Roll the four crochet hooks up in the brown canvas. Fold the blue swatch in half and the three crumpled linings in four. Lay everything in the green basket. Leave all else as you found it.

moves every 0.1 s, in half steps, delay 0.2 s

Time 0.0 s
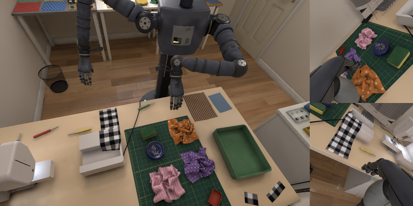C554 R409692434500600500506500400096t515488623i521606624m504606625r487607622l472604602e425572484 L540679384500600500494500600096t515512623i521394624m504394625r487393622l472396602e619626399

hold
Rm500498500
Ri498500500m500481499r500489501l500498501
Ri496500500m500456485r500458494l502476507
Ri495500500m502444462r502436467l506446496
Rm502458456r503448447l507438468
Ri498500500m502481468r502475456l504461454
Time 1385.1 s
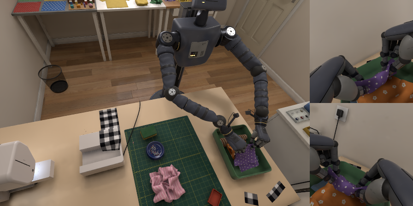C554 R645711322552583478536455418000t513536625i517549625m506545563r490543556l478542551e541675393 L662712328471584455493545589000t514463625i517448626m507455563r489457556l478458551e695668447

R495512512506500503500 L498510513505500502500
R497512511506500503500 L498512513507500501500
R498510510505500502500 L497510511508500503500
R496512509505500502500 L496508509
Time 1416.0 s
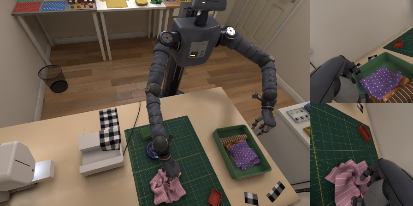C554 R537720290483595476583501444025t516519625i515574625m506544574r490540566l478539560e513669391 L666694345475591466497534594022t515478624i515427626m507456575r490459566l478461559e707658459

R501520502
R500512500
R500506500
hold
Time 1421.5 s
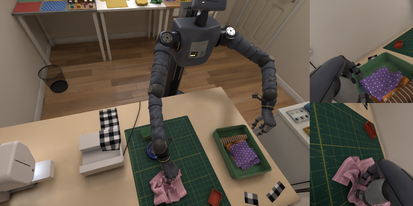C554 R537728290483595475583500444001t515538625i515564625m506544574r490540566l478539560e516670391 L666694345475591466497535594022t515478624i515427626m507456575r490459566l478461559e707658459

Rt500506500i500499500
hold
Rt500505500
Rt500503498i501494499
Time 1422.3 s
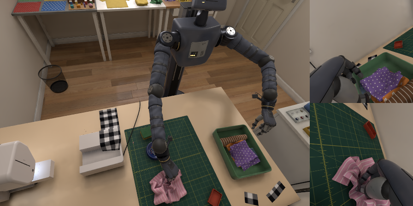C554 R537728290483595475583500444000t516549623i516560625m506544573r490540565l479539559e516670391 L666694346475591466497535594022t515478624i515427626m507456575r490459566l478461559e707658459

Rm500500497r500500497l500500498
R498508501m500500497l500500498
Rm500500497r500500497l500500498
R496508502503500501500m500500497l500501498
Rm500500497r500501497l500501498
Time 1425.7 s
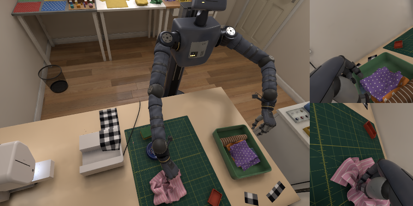C554 R537727290483596476583501444000t515550623i516559625m507546563r490543555l478542551e516670390 L666694345475591466497534594022t515478624i515427626m507456575r490459566l478461559e707658459

R524498508504514495500
R538498512506516495500
R538498512506512495500
R520498508
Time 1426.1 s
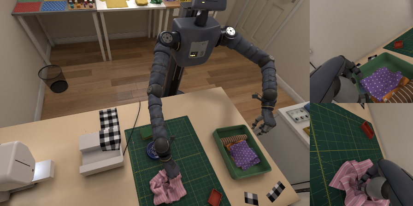C554 R541726291484597480579501438000t515549624i516559625m507546563r490543555l478542551e516672391 L666694345475591466497534594022t515478624i515427626m507456575r490459566l478461559e707658459

hold
hold
R494498501502502499500t502514494i503484494
R488494504504506498500t501512495i502487495
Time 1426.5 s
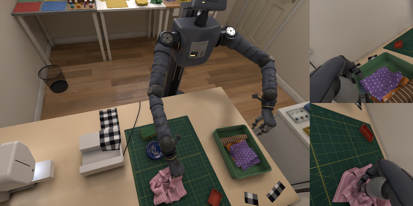C554 R544725293485597483576500435000t515549624i516559625m507546563r490543555l478542551e516673392 L666694345475591466497534594022t515478624i515427626m507456575r490459566l478461559e707658459

R479492504505510497500t501510496i502488496
R473494505507512496500t501509497i502489497
R473494505511516494500t501508497i502490497
R478496505512518496500i501491497
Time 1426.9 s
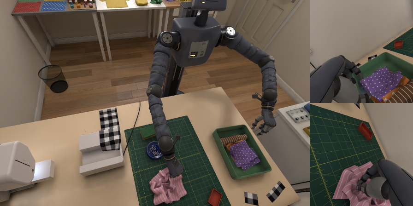C554 R541724294485598486572501431000t515549624i516559625m507546563r490543555l478542551e513673392 L666694345475591466497534594022t515478624i515427626m507456575r490459566l478461559e707658459

R486504503510514497500t501504497i501491497
R495514503507510496500t501503497
R500518500t501500499i501495499m500499500r500500501
R500518500t501507499i501494498m500499503r500499502l501499502
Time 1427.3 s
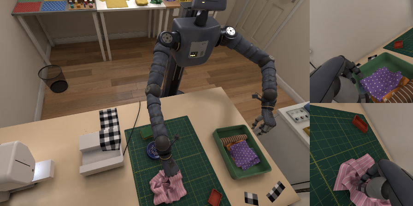C554 R537725295488599495565504424000t515548624i516558625m507546563r490543555l478542551e514671392 L666694345475591466497534594022t515478624i515427626m507456575r490459566l478461559e707658459

R500510500t501509499i501493498m500499502
Rl501499501
hold
R500500500
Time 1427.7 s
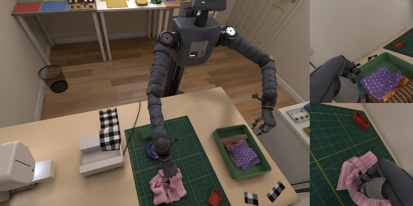C554 R537728295488599496564505423000t515547625i516558626m507545565r490542557l478541552e515671391 L666694345475591466497534594022t515478624i515427626m507456575r490459566l478461559e707658459

hold
R500502500
R500504500
hold
R500502500
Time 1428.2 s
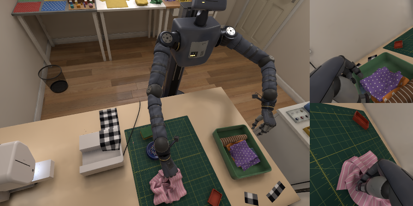C554 R537728295488599496564504423000t515547625i516558626m507545564r490542558l479541552e515671391 L666694345475591466497534594022t515478624i515427626m507456575r490459566l478461559e707658459

R500504500
R498504501
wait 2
R501504502
R505504502
R513506504
R522504507502502499500
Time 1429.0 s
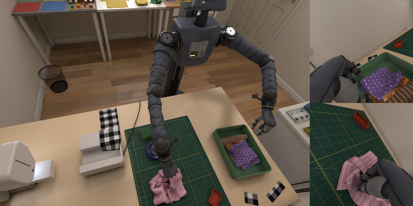C554 R538728295488599496564504423000t515547625i516557626m507545564r490542558l479541552e515672392 L666694345475591466497535594022t515478624i515427626m507456575r490459566l478461559e707658459

R530506509
R535506511504502498500
R538506512
R538506512504502498500
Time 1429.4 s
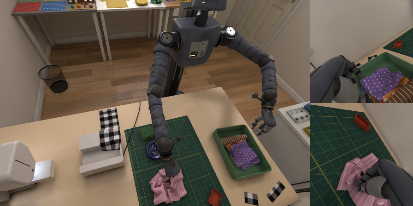C554 R542728296489599496563504422000t515547625i516557625m507545564r490542558l479541552e516673392 L666694345475591466497535594022t515478624i515427626m507456575r490459566l478461559e707658459

R539504514
R540504515504502498500
R539504514504502498500
R539504514503502496500
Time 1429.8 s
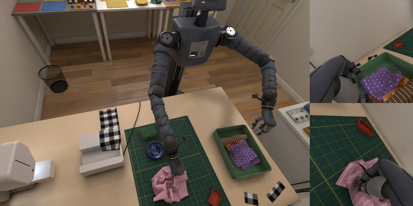C554 R550728298490600498562504421000t515547625i516557625m507545564r490542558l479541552e517676393 L666694345475591466497534594022t515478624i515427626m507456575r490459566l478461559e707658459

R539504514503502496500
R539504514
R538504516504502498500
R536504517
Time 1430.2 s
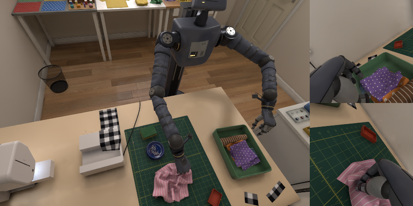C554 R558728301493600500560504420000t515547625i516557626m507545564r490542558l479541552e520677394 L666694345475591466497534594022t515478624i515427626m507456575r490459566l478461559e707658459

R535504520504502498500
R533504524
R530504527503500496500
R526504532
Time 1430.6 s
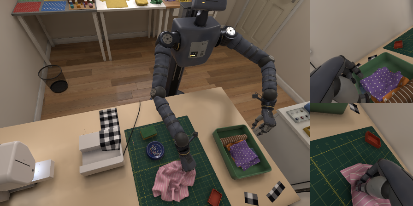C554 R565728304494600501559505420000t515547625i516557626m507545564r490542558l479541552e521679394 L666694345475591466497534594022t515478624i515427626m507456575r490459566l478461559e707658459

R522504534
R520504535504500498500
R517502536
R515502537
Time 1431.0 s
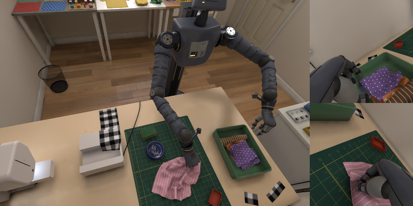C554 R571728311496600502559504420000t515547625i516558626m507545564r490542558l479541552e519684398 L666694345475591466497534594022t515478624i515427626m507456575r490459566l478461559e707658459

R513502538502500499500
R511502539504500498500
R511502539
R510502537503500496500
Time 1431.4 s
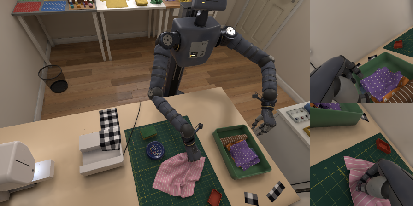C554 R574728319497600503559505420000t515547625i516558626m507545564r490542558l479541552e516688401 L666694345475591466497534594022t515478624i515427626m507456575r490459566l478461559e707658459

R508502537
R505502531
R504502525
R505502518
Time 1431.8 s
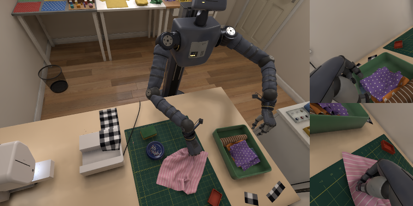C554 R577728326499600504559504420000t515547625i516558626m507545564r490542558l479541552e513692405 L666694345475591466497534594022t515478624i515427626m507456575r490459566l478461559e707658459

R503502510
hold
hold
R499498503 L493500499t500496500i500504500
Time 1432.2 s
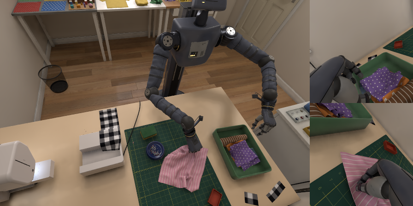C554 R577728329499600504559504420000t515547625i516558626m507545564r490542558l479541552e512692406 L666694345475591466497534594022t515478624i515427626m507456575r490459566l478461559e707658459

R499494503 L485502497502500499500i500505500
R498488501 L473502496504500498500t500496500i500505500
R498480501t500508497 L465502493505500497500t500496500i500505500
R497474504 L455504492507502496500i500505500
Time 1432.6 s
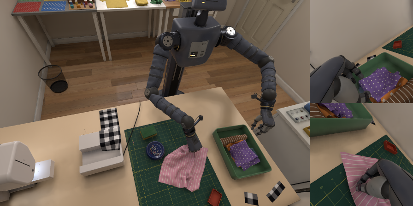C554 R577727330499600505559505420000t515547625i516558626m507545564r490542558l479541552e511692406 L663695345475591467497533594016t515475624i516432626m507456575r490459566l478461559e706659458

R496472505 L448508491506502495500t500497500i500505500
R493472504t501505497 L445510490509500495500t500496500i500506500
R491474505502500499500t501504497 L445510490509500495500i500506500
R488476504 L444508488506502495500t499496500i500506500
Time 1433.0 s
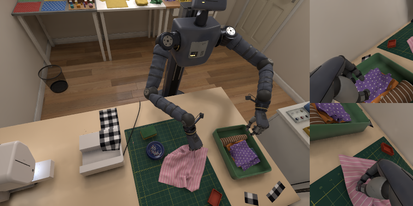C554 R576721331498600504559504420000t515547624i516558626m507545565r490542558l479541552e510691405 L653696343478593472499528596009t515471624i516438626m507456575r490459566l478461559e702660451

R485478501t500501499i500496499m500500501 L444510488507502496500t500496500i501506500
R478486498501500497500t500502499m500500502r500500501l500500501 L446510487507502496500t500496500i501506500e469496462
R473494496503500496500t500502499i500497499r500499502l500499502 L448510487509500495500t500496500i501506499
R470500495504500495500m500500502 L448512487509500495500t500496500
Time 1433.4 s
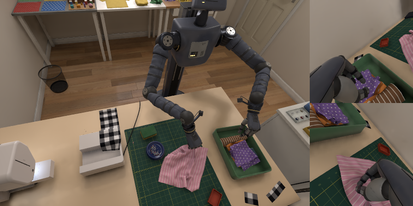C554 R573717331500600505559504420000t515545624i516557625m507544565r490542558l479541552e507690405 L641699341480595478501523597001t515466624i516445626m507456575r490459566l478461559e695661443

R469500493r500500502 L447512485509502495500t499496500
R469500493502500499500r500500501 L447510485509502495500t500496500i500501500
R472498494503500496500 L447510485508500494500t500495500
R471498492 L447514485508500494500t500495500
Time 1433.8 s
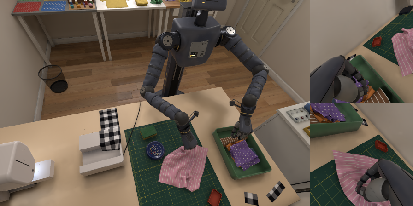C554 R567717330502600507559505420000t515544624i516556625m507544567r490541560l478540554e504689406 L630701338484597485502516599000t515462624i517448625m507456575r490459566l478461559e686660435

R471498492501500497500m500499501 L447514485509502495500t500497499i500502499m500500499
R471500492502500499500t500504499 L447514485509502495500t500493497i501508497m500500497r500500498l501500498e451492467
R472500494504500498500 L449514484509502495500t501495498i501506498r500500497e449488468
R471498492503500496500 L450516486509500495500i501505499m500500497l501500497
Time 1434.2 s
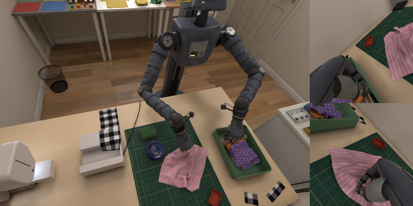C554 R561717329504600509559505420000t515544624i516556625m507544568r490541560l478540554e500688406 L618705335487599491504509599000t515460624i517448625m507456574r490459566l478461559e676660428

R471500492t501503499 L450518486509500495500m500500497r500500497
R471502492503500496500 L450522486509502495500m500500497l500499498
R474504493 L452526486511502494500r500499498
R480512492t500503499 L457534486511502494500t500496499
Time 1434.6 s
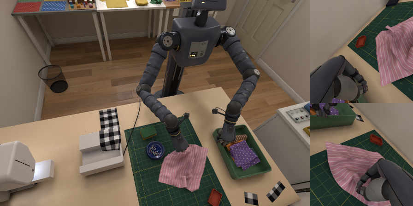C554 R555717327506599511560505420000t515545624i516556625m507543568r490541560l478540554e498687407 L608709332491600498505502600000t515460624i517449626m507456570r490460562l479460556e663659422

R487522493 L460538489507500496500e440496484
R494526492 L469544492504500498500e454494490
R495526491 L478546493
R499524494500500500500 L486544494t501495498
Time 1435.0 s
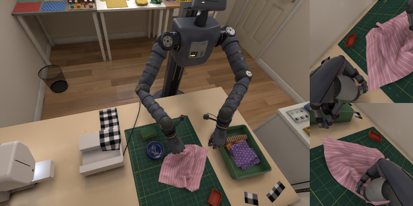C554 R551721325507599511560505420000t515545624i516556625m507543568r490541560l478540554e497687408 L599717330494600505506496600000t515461625i517450625m507456569r490459561l479460555e650658418

R499520494 L491538496
R500514496 L495528498i501503499
R499508498 L497520499
R500504500t501510498i501495498m500501499
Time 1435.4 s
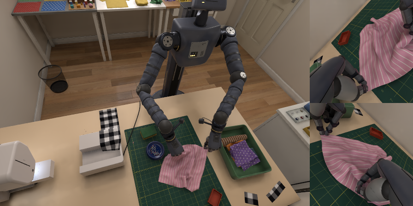C554 R551725324507599511560505420000t515545624i516556625m507543568r490541560l478540554e499688408 L597725329494600505506496600000t515461624i517450625m507456569r490459561l479460555e644662418

Ri501494498m500501498r500501499l501501499 Lt500495498i500501499
Rr500501498 Lt500496499
Rm500500498r500501498l500501498 Lm500500501r500500501l500501501
Rm500500498r500500498
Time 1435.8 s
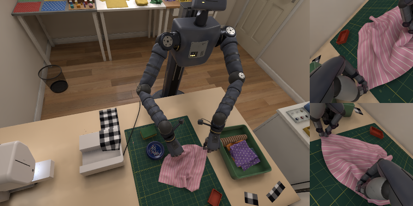C554 R551726324507599511560505420000t515547624i516558625m507545567r490542559l479541553e499689408 L597726329494600505506496600000t515462624i518451625m507456569r490459561l479460555e644663419

Li500499500m500500502
Rr500500499 Lr500500501l501500501
Lt500496498i500498500
Lm500500501r500501501
Ll500500501
Lt500494498i500500499l499500500
Lm500500498r500499499l500500499
R500504500 L498504492r500499498
R499510498 L496508484m500500498l501499498
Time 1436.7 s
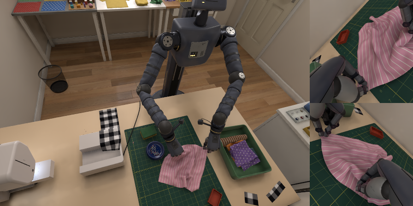C554 R551726324507599511560505420000t515547624i516558625m507545565r490542557l478541552e499689408 L597726329494600504506496600000t514462624i518451625m507456571r490460563l478461557e644663419

R499514498 L495512487m500500499
R499510498 L497512495i500499500m500500499
L500508500t500495499
R503500501 L501506502t501493498i501502499
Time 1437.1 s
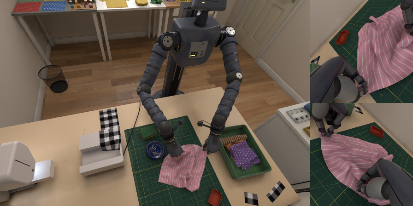C554 R550728323507599511559505420000t515547624i516558625m507545565r490542557l478541552e499689408 L596728327494600505506496600000t514462624i518452625m507456569r490459561l479460555e638663418

R502502499 Lt501491498i501504498m500500498r499500498l500500499
R500504500 Lt501491498m500500497l500500498
R500504500 Li500505498r500499497
Lt502490497m500499498r500499498l500499498
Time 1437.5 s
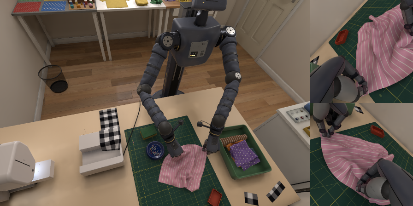C554 R551728323507599511560505420000t515547624i516558625m507545565r490542557l478541552e499689408 L596729327494600504506496600000t514462624i518452625m507456567r490459560l479460554e638663418

Li500505498
Lt502490497
hold
Lt502489498i501506498
R499504503 L502508504
R499504507 L503506510500502500500
